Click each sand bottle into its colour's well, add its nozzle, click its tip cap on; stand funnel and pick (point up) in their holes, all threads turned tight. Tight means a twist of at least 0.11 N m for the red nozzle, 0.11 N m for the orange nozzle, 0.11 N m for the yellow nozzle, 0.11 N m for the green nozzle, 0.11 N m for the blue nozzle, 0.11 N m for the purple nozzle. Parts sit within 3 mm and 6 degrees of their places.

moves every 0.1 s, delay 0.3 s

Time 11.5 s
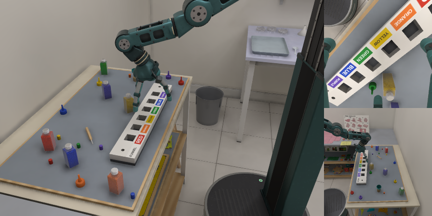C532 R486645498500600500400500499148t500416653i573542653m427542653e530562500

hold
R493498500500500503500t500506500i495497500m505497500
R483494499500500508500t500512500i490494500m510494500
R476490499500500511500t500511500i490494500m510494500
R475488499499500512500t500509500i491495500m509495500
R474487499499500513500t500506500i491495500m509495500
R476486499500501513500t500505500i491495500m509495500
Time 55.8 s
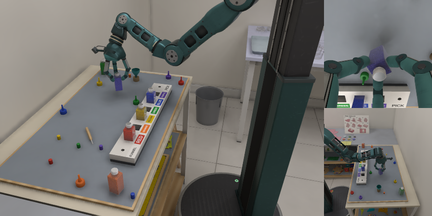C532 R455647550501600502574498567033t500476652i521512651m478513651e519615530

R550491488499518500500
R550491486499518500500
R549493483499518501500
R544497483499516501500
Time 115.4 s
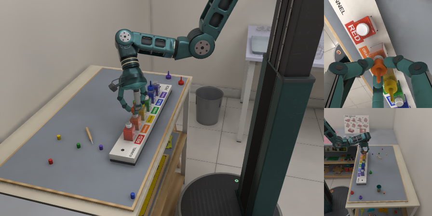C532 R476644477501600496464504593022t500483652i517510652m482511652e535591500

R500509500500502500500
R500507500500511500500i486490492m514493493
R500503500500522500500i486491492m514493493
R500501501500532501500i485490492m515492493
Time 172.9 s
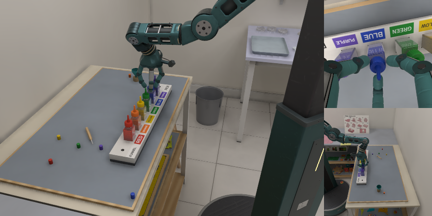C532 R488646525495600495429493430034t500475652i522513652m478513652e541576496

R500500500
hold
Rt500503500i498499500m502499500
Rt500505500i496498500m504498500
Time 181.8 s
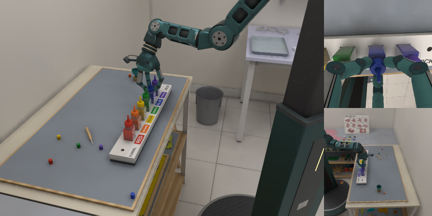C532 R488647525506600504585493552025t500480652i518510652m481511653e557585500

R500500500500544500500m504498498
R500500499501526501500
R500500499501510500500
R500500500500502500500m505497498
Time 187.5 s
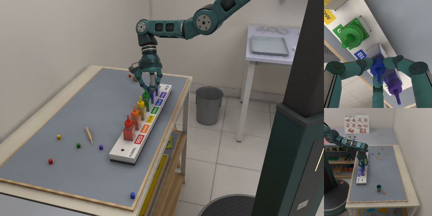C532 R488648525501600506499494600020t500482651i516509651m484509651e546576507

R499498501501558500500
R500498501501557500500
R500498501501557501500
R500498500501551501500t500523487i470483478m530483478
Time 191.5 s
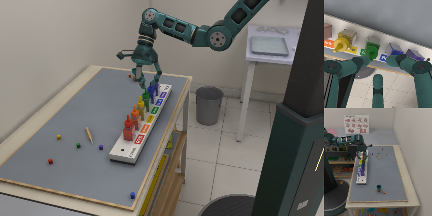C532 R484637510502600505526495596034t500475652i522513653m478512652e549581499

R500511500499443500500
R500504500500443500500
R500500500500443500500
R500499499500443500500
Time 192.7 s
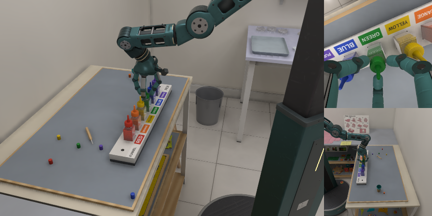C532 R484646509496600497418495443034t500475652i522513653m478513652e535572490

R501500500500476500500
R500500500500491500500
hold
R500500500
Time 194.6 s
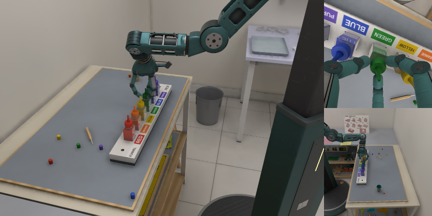C532 R484646509498600496463495407028t500478652i519511653m481511653e543580486

R500498500500543500500t500514494i481489489m518490490
R500498500500551500500t500517492i478487487m520488487
R500498500500554500500i477487486m521488487
R500498500500555500500t500520490i476486484m523486485
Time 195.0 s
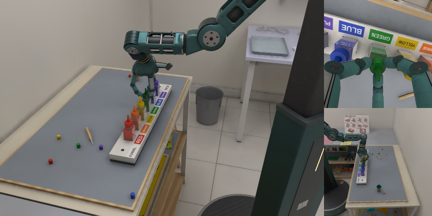C532 R484647509497600496438495421022t500480651i517510651m484509651e538575488

R500498500500555500500t500521489i474485482m525485483
R500498500500555500500t500522488i474484482m526485482
R500498500499555500500t500521489i474485483m525485483
R500498500499556500500t500520489i475485483m524486484
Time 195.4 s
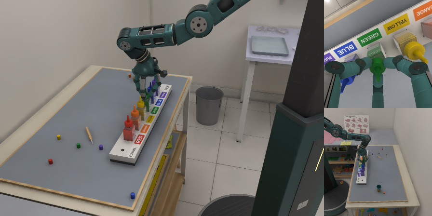C532 R484647509495600500401495486021t500480651i516509651m484509651e530565494

R500498500500556500500
R500498499500555500500t500519490i476486484m523486485
R500498499500555500500
R500498499499555501500
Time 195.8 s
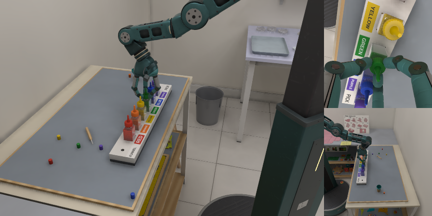C532 R484647509497600503421496561021t500480651i516509651m484509651e532567500

R500498500500555501500
R499498499500555501500
R499498499500555500500
R499498500500555501500i477485485m522486485
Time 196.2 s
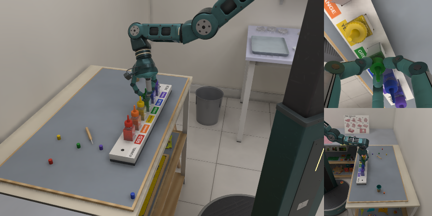C532 R484647509500600504486495599021t500480651i516509651m484509651e544577500

R499498500500555501500
R499498500500555501500
R499498500500555500500
R499498500500554501500i477485485m522486485
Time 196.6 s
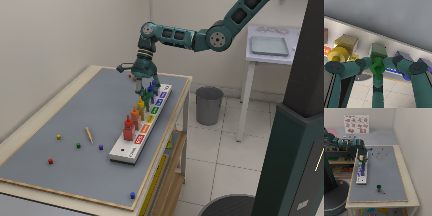C532 R484647509503600504560495580021t500480651i516509651m484509651e555586495

R499498500501549501500i477485485m522486485
R499498500501540501500i477485485m522486486
R499498500500524501500i477485485m521486486
Ri477485485m521486486
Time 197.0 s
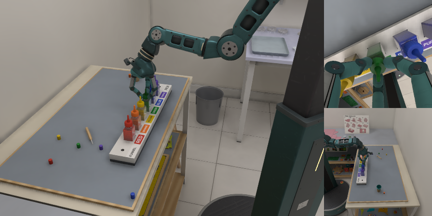C532 R484647509505600500599495515021t500480651i516509651m484509651e562590490

R499498501500502500500t500518491i477485485m521486486
Ri478485485m521486486
Ri478485485m521486486
Rt500514494i483489490m516489491
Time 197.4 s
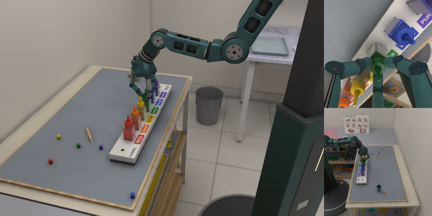C532 R484647509504600499599496486021t500480651i517510652m484509651e563590488

Rt500505498i494496497m506496497
R499498500500500500500t500499500i501500500m499500500
Rt500499500
R500499500500498499500t500498500i501501500m499501500
R501500500500485499500t500497499i501501499m499501499
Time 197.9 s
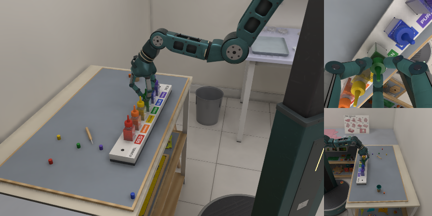C532 R484647509504600499599496485023t500480652i517510652m483510652e563590488

R501501500500469499500t500498500
R501501500500456499500
R501500500500449499500
R501500500500445500500i502501500m499501500
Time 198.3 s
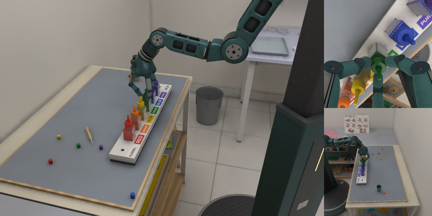C532 R484646509504600500600496499028t500477651i520511652m481511652e562590490

R500500500499444500500t500499501i502501501m498501501
R500500500499445500500t500498501i502501501m497501501
R499500500500445500500
R500500500500445500500t500498500
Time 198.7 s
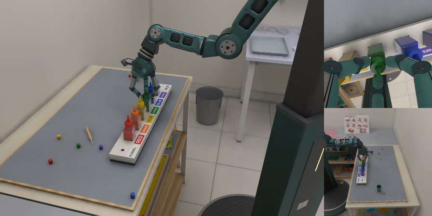C532 R484646509503600504576495565030t500477652i521512651m480511651e556586495

R500500500500445500500
R500499501500444500500
R500499500500444499500
R500499500500445499500
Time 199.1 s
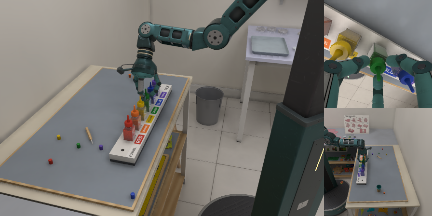C532 R484647509500600505507495600034t500474652i522513652m478513652e545578499

R500500500500445500500
R500500500500445500500
R500499499500445500500
R499499499500445500500
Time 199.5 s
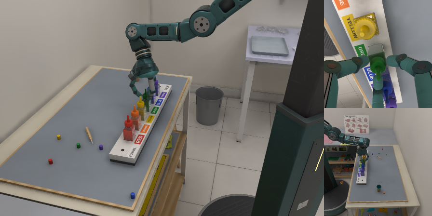C532 R484647509496600503427495568034t500474652i522513652m478513652e533568500

R500500500500445500500
R500500500500445500500
R501500500501445500500
R500500500501445500500
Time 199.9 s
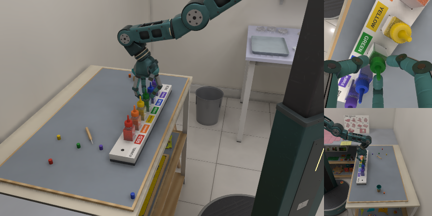C532 R484647509495600500400495507034t500474652i522513652m478513652e530565495

R500500500501446500500
R501500500501451499500
R501500500501460499500
R501500500500476500500
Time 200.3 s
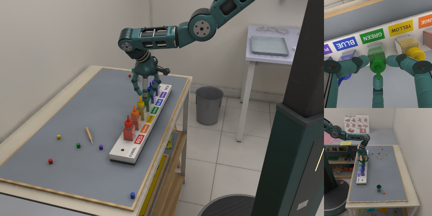C532 R484646509496600497425495435034t500474652i522513652m478513652e538575488

hold
R500500500
R500500500500500500500
hold
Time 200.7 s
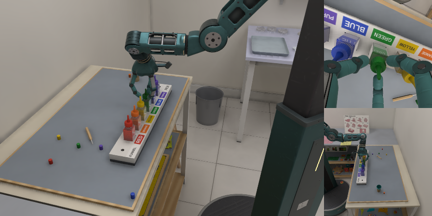C532 R484646509498600496463495407034t500474652i522513652m478513652e543580486

R500500500
Rt500502500i498499500m502499500
R500500500500501500500t500504500i496498500m503498500
Rt500504500
Rt500501500i499500500m500500501
R500500500500503500500t500510496i488493494m512493494
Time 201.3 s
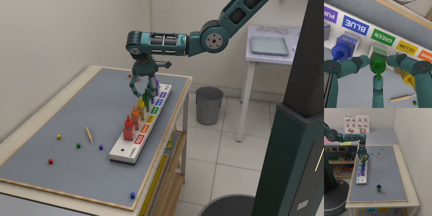C532 R484646509498600496463495407033t500475652i521512652m479512652e543580486

R500501500500515500500t500521490i474485484m526485484
R499501500500530500500t500530482i464479471m536479471
R499500499500543500500t500523488i470483479m529483480
R499500499500550500500t500521488i471483480m528484481
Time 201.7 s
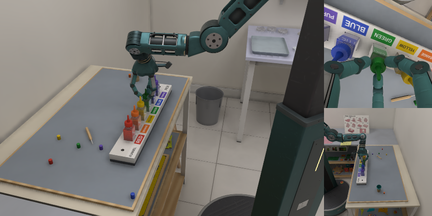C532 R484647509498600496455495411022t500481651i517510651m483510651e542579487

R499500499500554500500t500522487i470483478m529483479
R499500499499555500500t500522488i471483479m528484480
R499500499499556500500
R499500500499556500500
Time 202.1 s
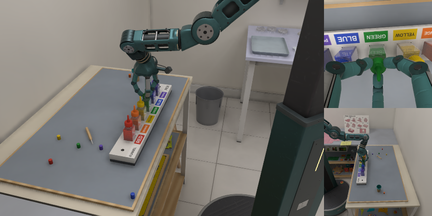C532 R484647509496600498414496449021t500482651i517510651m484509651e533569491

R499500500500556501500
R499501500500555501500t500521489i471483480m528484481
R499500500500555501500
R498500500499555501500
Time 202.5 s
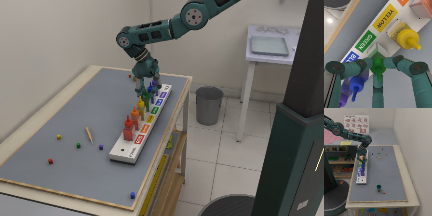C532 R484647509496600502406495535021t500482651i517510651m484509651e529563497

R498501500499555501500t500520489m527485482
R499501500500555501500i472484481m527485482
R499501500500555501500
R499501500500555501500
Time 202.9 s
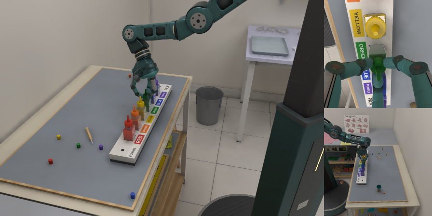C532 R484647509498600504458495591021t500482651i516509651m483510651e537572500

R499501501500556500500
R499501501500556500500
R499501501500555501500
R500501500501555501500
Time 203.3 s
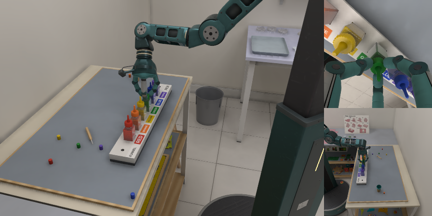C532 R484647509502600505534495594021t500482651i516509651m483510651e549582498

R500501500501555500500
R500501500500554500500
R500501500500548500500
R500500500500540501500t500519490i472485481m527486482
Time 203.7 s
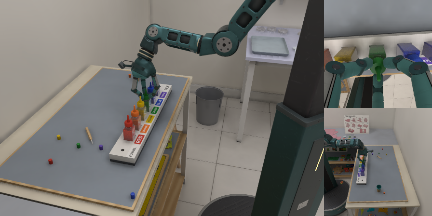C532 R484647509504600503586495550021t500482651i517510651m483510651e559588492

R500500500500524501500
Ri472485481m527486483
Ri472485481m527486483
Ri472485481m527486483
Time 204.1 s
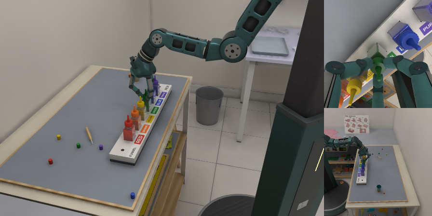C532 R484647509504600499599496489021t500482651i517510651m483510651e562590489

R499500500500500499500t500515493i478488487m521489488
R499500500500501499500t500505498i492496497m508496497
R500500500t500499500i501500500m499500500
Rt500499500
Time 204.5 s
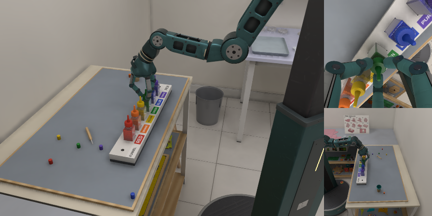C532 R484647509504600499599496486021t500482651i517510651m483510651e562590489

R500501500500498500500t500498499i501501499m499501499
R500501500500485500500t500498500i501501500m499501500
R500501500500470500500t500498500i501501500m498501500
R500500500500456500500
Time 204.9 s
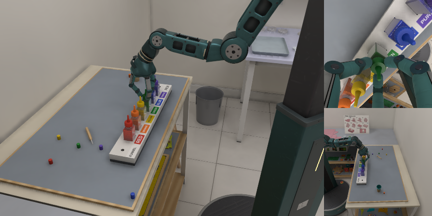C532 R484647509505600499599495487026t500479651i519511652m481511651e562590489

R500500500500449500500i502501500
R500500500500446500500
R500500500500445500500t500499500m499501500
R499499500500444500500t500497501i501501500
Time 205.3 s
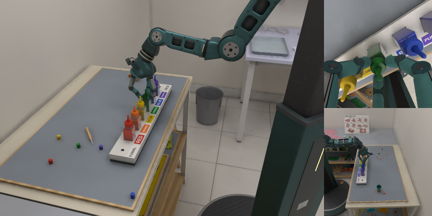C532 R484647509505600502591495541029t500478651i520512652m480512651e559588492

R499499501499444500500i501501501m498501501
R500500501499445500500t500497501
R500500501500445500500
R500500500500445500500i501500500
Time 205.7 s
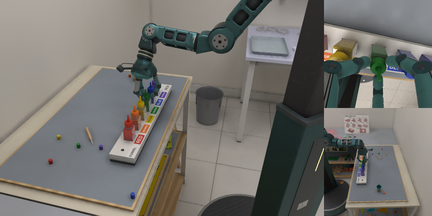C532 R484647509502600505535495593033t500475652i522512652m479512652e550582498

R500499500500445500500
R500499499500445500500
R500499499500445500500
R500500500500445499500
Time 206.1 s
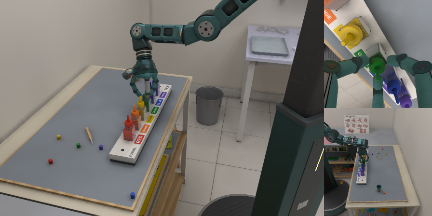C532 R484647509498600504459495591035t500474652i523513653m478513652e538572500

R500500500500444499500
R500499499500445500500
R500500499500445500500
R501500500500445500500
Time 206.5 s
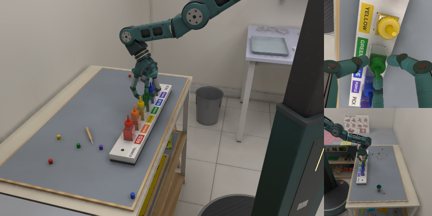C532 R484647509495600502407495535036t500474652i523513652m478513652e528562498

R500500500500444500500
R501500500501445500500
R500500500501446500500
R501500500501452500500
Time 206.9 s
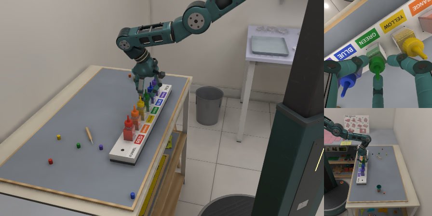C532 R484647509496600497409495459036t500474652i523513652m478513652e532569491

R501500500500460500500
R501500500500476500500
hold
hold
